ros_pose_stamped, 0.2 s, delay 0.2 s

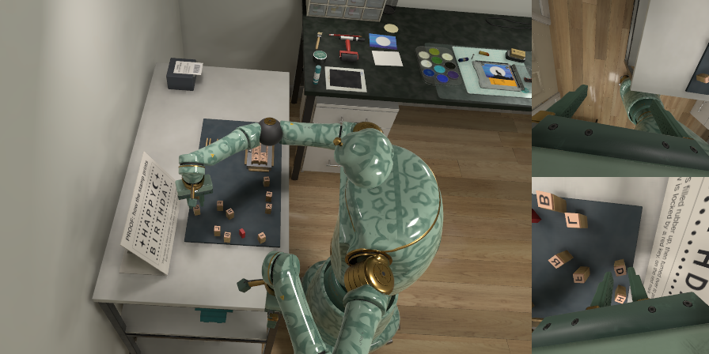R 636 -43 889, 0 1 -100, 92 39 0, 27. L 349 307 1011, 0 -1 -100, 0 -100 1, 110. Base. Camera 398 752 2165, 1 -59 -80, -99 -11 7
right_pose: {position: {x: 0.6358, y: -0.0434, z: 0.8887}, orientation: {x: -0.552, y: -0.834, z: -0.002, w: 0.003}}
right_gripper: {position: 0.0268}
left_pose: {position: {x: 0.3486, y: 0.3071, z: 1.0111}, orientation: {x: 1.000, y: 0.002, z: 0.002, w: 0.003}}
left_gripper: {position: 0.1100}
base: {forward: 0.0000, left: 0.0000, turn_left: 0.000}

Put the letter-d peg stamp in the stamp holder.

right_pose: {position: {x: 0.6359, y: -0.0438, z: 0.8724}, orientation: {x: -0.548, y: -0.836, z: -0.002, w: 0.004}}
left_pose: {position: {x: 0.3487, y: 0.3069, z: 1.0110}, orientation: {x: 1.000, y: 0.002, z: 0.002, w: 0.003}}
base: {forward: 0.0000, left: 0.0002, turn_left: 0.000}
